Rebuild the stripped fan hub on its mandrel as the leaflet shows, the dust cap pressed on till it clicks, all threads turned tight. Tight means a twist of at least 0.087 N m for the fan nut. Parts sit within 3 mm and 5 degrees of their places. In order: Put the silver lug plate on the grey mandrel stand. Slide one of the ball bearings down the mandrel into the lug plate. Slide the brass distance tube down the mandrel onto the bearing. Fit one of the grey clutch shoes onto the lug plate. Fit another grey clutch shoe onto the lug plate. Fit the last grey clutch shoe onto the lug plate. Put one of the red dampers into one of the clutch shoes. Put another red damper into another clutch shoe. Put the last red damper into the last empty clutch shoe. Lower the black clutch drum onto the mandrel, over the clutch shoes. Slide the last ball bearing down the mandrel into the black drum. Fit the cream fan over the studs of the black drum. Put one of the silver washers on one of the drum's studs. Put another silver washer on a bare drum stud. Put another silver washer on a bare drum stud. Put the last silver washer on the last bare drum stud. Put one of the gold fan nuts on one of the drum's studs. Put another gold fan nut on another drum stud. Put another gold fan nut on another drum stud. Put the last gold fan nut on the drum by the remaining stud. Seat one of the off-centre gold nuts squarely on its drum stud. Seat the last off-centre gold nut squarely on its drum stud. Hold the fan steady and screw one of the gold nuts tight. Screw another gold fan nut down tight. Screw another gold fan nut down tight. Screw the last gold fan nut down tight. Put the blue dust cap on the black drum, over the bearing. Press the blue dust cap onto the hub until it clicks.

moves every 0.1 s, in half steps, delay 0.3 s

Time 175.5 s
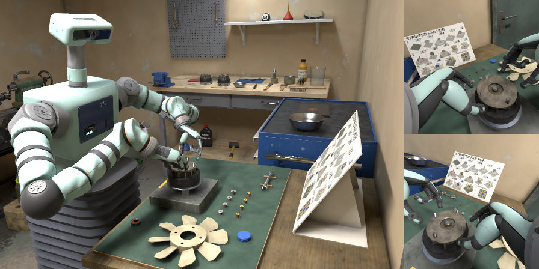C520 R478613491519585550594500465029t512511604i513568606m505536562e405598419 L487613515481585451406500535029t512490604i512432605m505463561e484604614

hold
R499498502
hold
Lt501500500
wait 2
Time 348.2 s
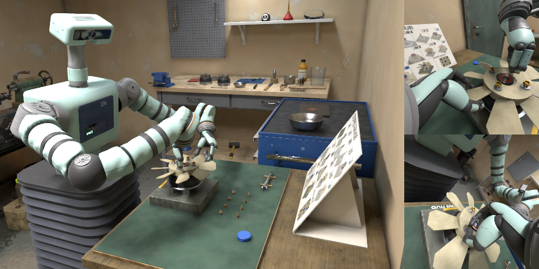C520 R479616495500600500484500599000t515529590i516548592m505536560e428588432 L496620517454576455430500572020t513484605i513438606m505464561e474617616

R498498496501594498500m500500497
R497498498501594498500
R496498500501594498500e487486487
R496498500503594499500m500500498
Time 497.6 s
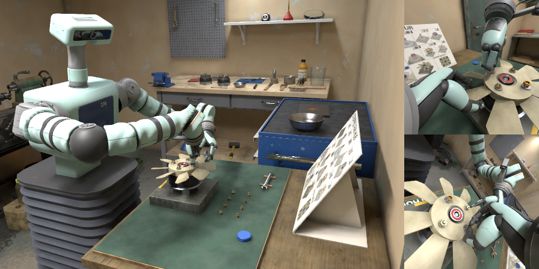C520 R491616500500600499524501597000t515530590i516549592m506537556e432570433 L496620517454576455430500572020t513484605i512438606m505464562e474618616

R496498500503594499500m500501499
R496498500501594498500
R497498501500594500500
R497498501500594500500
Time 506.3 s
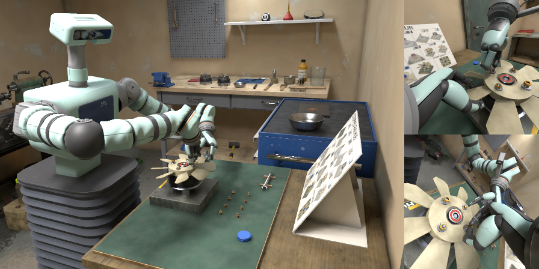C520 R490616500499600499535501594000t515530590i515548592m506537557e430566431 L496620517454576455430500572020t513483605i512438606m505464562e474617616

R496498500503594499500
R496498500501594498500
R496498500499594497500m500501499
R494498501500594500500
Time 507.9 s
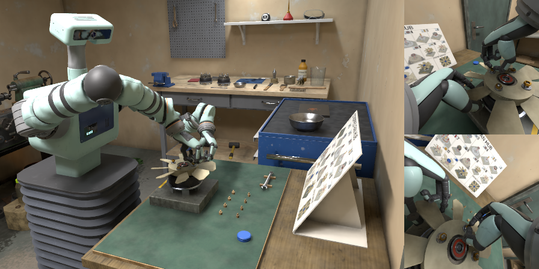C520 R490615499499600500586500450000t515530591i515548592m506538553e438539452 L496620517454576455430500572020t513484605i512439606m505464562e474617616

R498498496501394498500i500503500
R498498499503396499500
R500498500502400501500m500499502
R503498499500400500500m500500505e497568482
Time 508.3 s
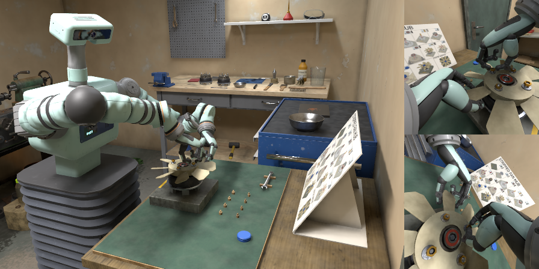C520 R490616499499600499599501517004t515528590i515551592m506538553e431548436 L496620517454576455430500572020t513484605i512439606m505464562e474617616

R502496501503396499500
R497498501503392502500m499500505
R496498502502394501500i500500499m499499504
R498498503503428499500m500499504
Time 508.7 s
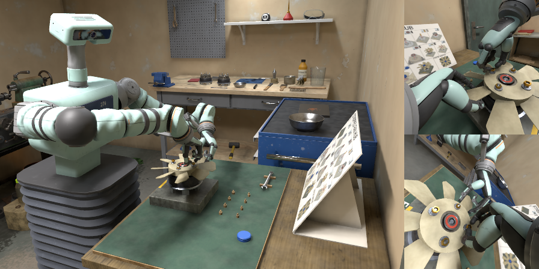C520 R490616499500600498558502581006t515527590i515553592m506537556e427558429 L496620517454576455430500572020t513484605i512438606m505464562e474617616

R498498503502472501500
hold
R496496500500500500500m500500501
hold
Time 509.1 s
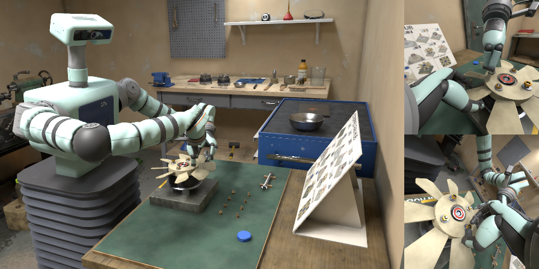C520 R491616500501600500499500600005t515526590i515553591m505536561e433570434 L496620517454576455430500572020t513484605i512439606m505464562e474617616

Rt500501500i500499500
Rt500504500i500496500
hold
Rt499504500i500495500
Rt500503500i501495500
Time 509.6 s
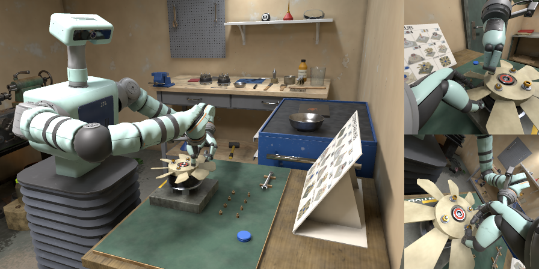C520 R490616500500600500498500600005t515527590i515553591m505536562e434570435 L496620517454576455430500572020t513484605i512439606m505464562e474617616

Rt499500500i500501500
Rt500500499i500498499
Rt501503497i501496497m500500498
Rt501504497i501494497m500500497
R498498499500504500500
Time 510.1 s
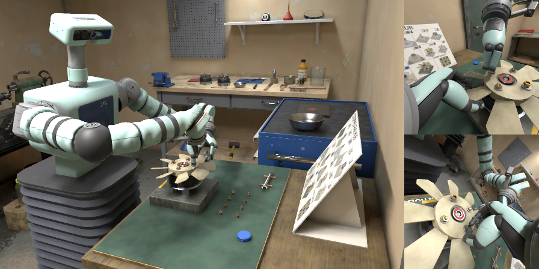C520 R490616500500600500498500600000t514530591i515549592m505536562e434570435 L496620517454576455430500572020t513484605i512438606m505464562e474617616

R498498499500512500500t501506497i501494497m500500497
R497498498500540500500m500500497
R497498498500574500500
R497498498500590500500m500500497
R497498498501594498500
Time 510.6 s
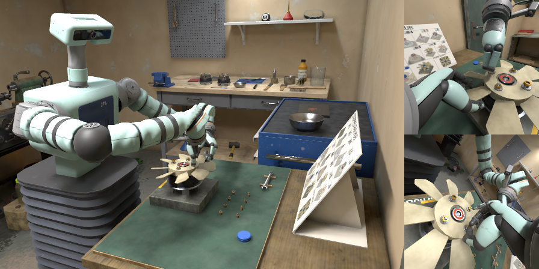C520 R490616500500600500503500600000t515530590i515548591m506536559e433570434 L496620517454576455430500572020t513484605i512438606m505464562e474617616

R497498498501594498500
R496496500503592499500m500500498
R496496500503592499500
R496496500500594500500
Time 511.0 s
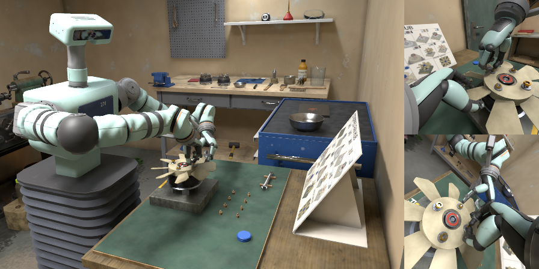C520 R490616499500600499561501579000t515530590i516548591m506537556e427560429 L496620517454576455430500572020t513483605i512438606m505464562e474617616

R496496500498594499500m500501499
R494496501499594497500e541458567
R496496502501594498500
R496496502500592500500
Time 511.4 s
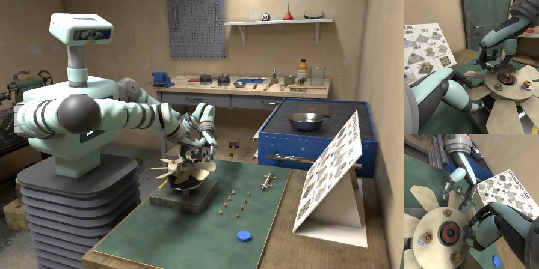C520 R490616499499600500598501520000t515530590i516549592m506537554e430551433 L496620517454576455430500572020t513483605i512438606m505464562e474617616

R494496501498562499500
R497496501498524499500
hold
R496496500
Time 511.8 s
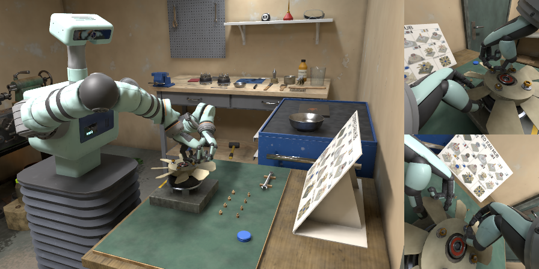C520 R490616499500600501587501451000t515530590i516548592m506537553e438541449 L496620517454576455430500572020t513483605i512438606m505464562e474617616

Rt500505498
R497496501498488499500t500502499i500498499
R497496501498470499500t500499500i500501500
R496496500500440500500
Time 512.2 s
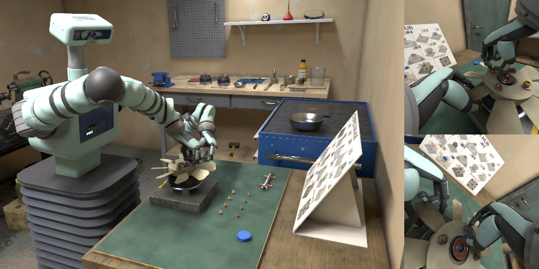C520 R490616499500600501581500442000t515530590i516549592m506537553e439540452 L496620517454576455430500572020t513483605i512438606m505464562e474617616

R496498500501412503500t500497500i500502500
R497498498500398500500i500502500
R499498497501392498500
R498498499500394500500i500502500m500500502
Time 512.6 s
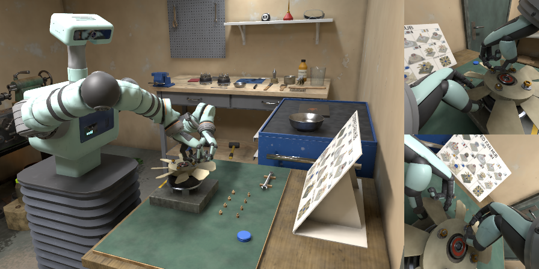C520 R490615500500600500593500464001t515530590i515550592m506537553e437543446 L496620517454576455430500572020t513483605i512438606m505464562e474617616

R498498499502400501500i500501500m500499505
R500496500502402501500m500499506
R502496501503400499500m500499506
R501498503503398499500m500500504
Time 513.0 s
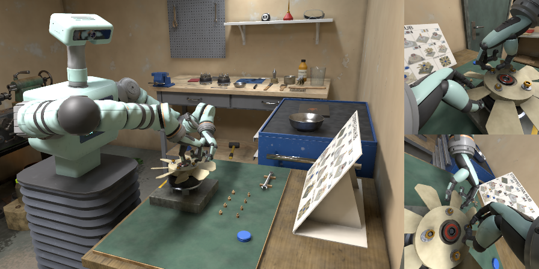C520 R490616499499600498591501541005t515527590i515552592m506537554e428553431 L496620517454576455430500572020t513483605i512438606m505464562e474617616

R499500502502394501500m500500503
R496498502502416501500
R496496502502460501500
hold
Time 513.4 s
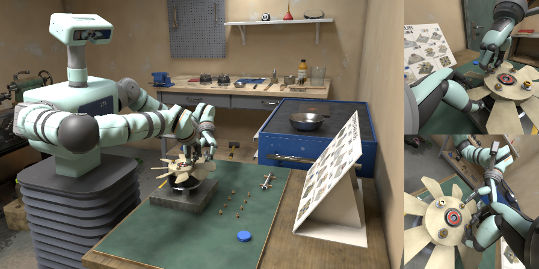C520 R490616500500600499537501593005t515527590i515552592m506536561e429564430 L496620517454576455430500572020t513483605i512438606m505464562e474617616

hold
R497498501
Rt500504500i500495500
hold
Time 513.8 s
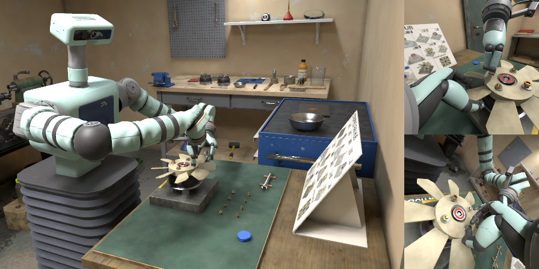C520 R490616500500600500499500600005t515527590i515552592m506536562e433569434 L496620517454576455430500572020t513483605i512438606m505464562e474617616

Ri500495500
Rt500503500i500497499
Rt500500499
Rt500503498i501496497m500500498
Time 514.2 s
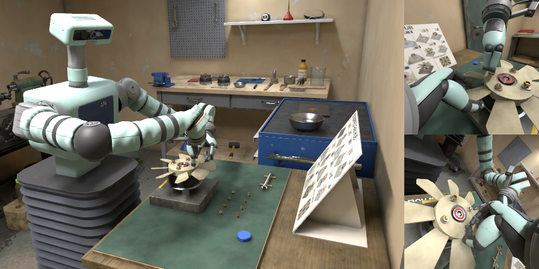C520 R490616500500600500499500600001t515529590i515549592m506536562e434569435 L496620517454576455430500572020t513483605i512438606m505464562e474617616

Rt501505497i502494496m500500497
hold
R497496498500504500500t501506497i501493497m500500497
R496496500500508500500m500500497
R496498500500530500500
R497498498500564500500m500500497
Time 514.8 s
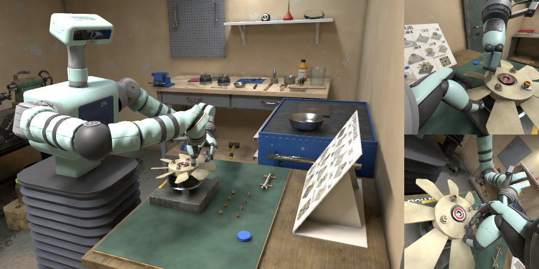C520 R490616500500600500499500600000t515530590i516548592m506536560e434569435 L496620517454576455430500572020t513483605i512438606m505464562e474617616

R498498496501586498500e470448472
R497498498501592498500
R495498497501592498500m500500498
R495498497503594499500e496448510
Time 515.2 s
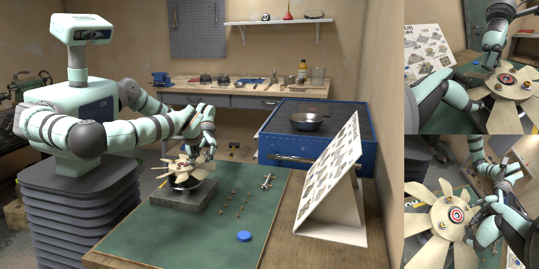C520 R490616500500600499526501597000t515529590i516548592m506536556e430566431 L496620517454576455430500572020t513483605i512438606m505464562e474617616

R496498500503594499500
R496498500501592498500m500501499
R494498499500592500500
R494498501500594500500
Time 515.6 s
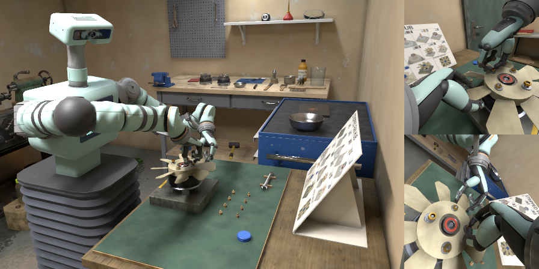C520 R490616499499600500582501557000t515530590i516548592m506536554e427551430 L496620517454576455430500572020t513483605i512438606m505464562e474617616

R494498501498594499500e541456579
R494498501498594499500
R494496501498572499500
R494496501498534499500
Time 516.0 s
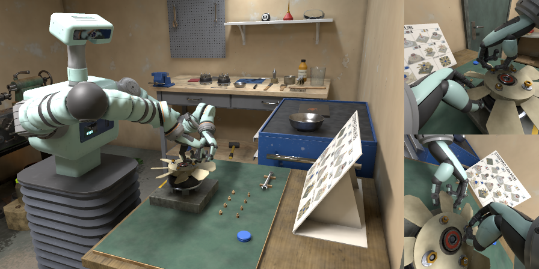C520 R490616499499600501599501489000t515530590i516548592m506537553e433545440 L496620517454576455430500572020t513483605i512438606m505464562e474617616

hold
hold
hold
R494496501500484500500t500503498i500497498
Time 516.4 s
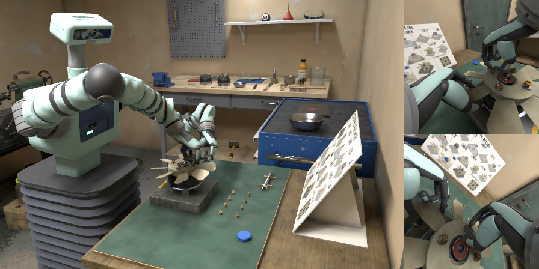C520 R490616499500600500582500442000t515530590i516548592m506537553e439538454 L496620517454576455430500572020t513483605i512438606m505464562e474617616

R494496501500464500500t499500500i500499500
R496498500500434500500t500499500i500501500
R496498500500406500500t500497501i500502500
R497498498500394500500t500496500
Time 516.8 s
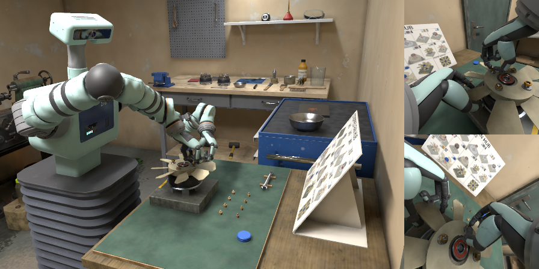C520 R490616499500600500584500446000t515530590i515548592m506537553e438538452 L496620517454576455430500572020t513483605i512438606m505464562e474617616

R497498498500392500500t500497500i500502499
R498498499500396500500t500499500i500503500m500500501
R500498500500400500500i500502499m500500502
R503498499503398499500i500501500m500499504e495566478
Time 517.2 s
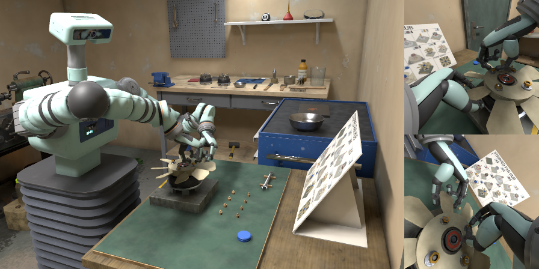C520 R490616500499600499600501507003t515528590i515550593m506537553e431547436 L496620517454576455430500572020t513483605i512438606m505464562e474617616

R502496501503396499500m500500505
R499498502502392501500m500500505
R497498501502394501500m500500505
R496498502504428500500
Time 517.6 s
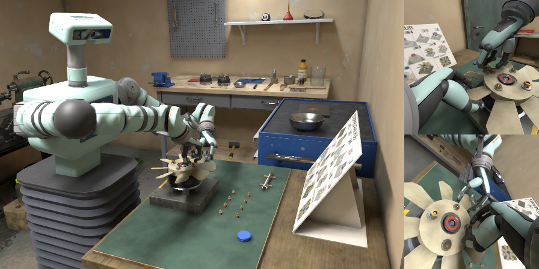C520 R490616499499600498566502575005t515527590i515553592m506537555e427556429 L496620517454576455430500572020t513483605i512438606m505464562e474617616

R497496505503470499500
Rm500500501
hold
Rt500501500i500498499
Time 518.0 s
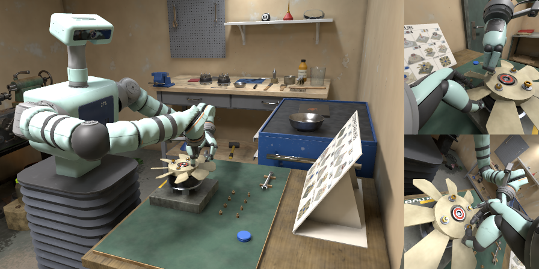C520 R490616500500600500501500600005t515527590i515553592m506537561e433569434 L496620517454576455430500572020t513483605i512438606m505464562e474617616

R498498499t500504500i500494500
hold
Ri501495500
Rt500498500i500499499
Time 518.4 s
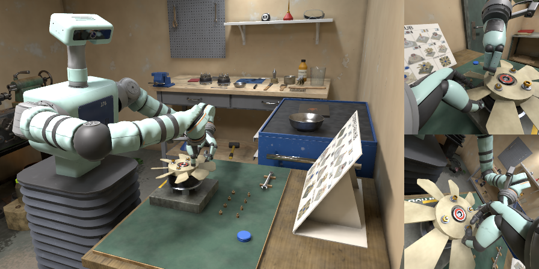C520 R490616500500600500498500600005t515527590i515553592m506537562e434569435 L496620517454576455430500572020t513483605i512438606m505464562e474617616

Rt500501499i500497498
Rt501502498i501496497m500500498
R498498499500506500500i501496498m500500497
R497496498500514500500t501504498i501495498
R497496498500540500500m500500497
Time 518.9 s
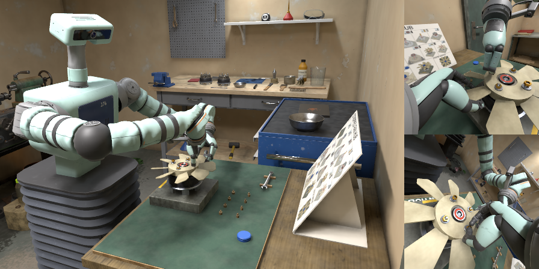C520 R490616500500600500498500600001t515529590i515548592m506537562e434569435 L496620517454576455430500572020t513483605i512438606m505464562e474617616

R497498498500572500500t500505498i501494497m500500497
R497498498500590500500t500506498i501493497
R495498497501594498500m500500497
R495498497501594498500
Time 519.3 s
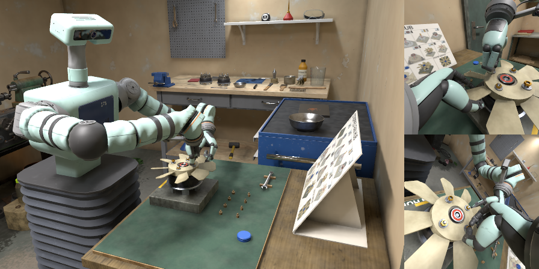C520 R490616500500600499522501598000t515529590i516548592m506537558e432568432 L496620517454576455430500572020t513483605i512438606m505464562e474617616

R494498499503592499500i501493496m500500498
R494498499503592499500m500501498
R496498500501594498500
R496498500500594500500
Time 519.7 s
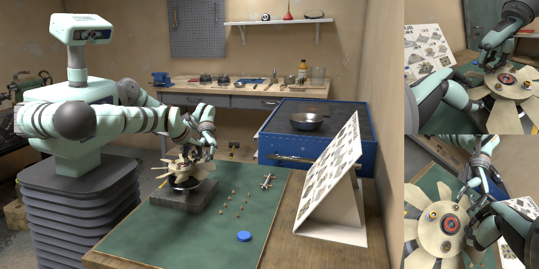C520 R490616499499600499580501560000t514530590i515548592m506537555e427554429 L496620517454576455430500572020t513483605i512438606m505464562e474617616

R494498499500594500500
R493498500498594499500e540454581
R494498501498592499500
R494496501498562499500
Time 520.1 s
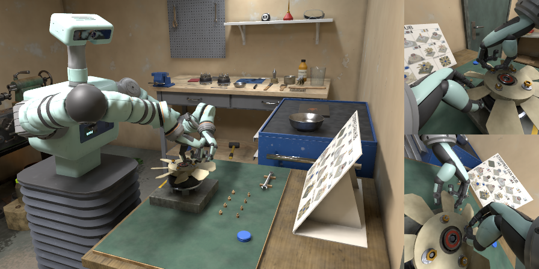C520 R490616499499600501600501493000t515530590i515548592m506538553e432547437 L496620517454576455430500572020t513483605i512438606m505464562e474617616

R493496500498524499500
hold
hold
R496496500
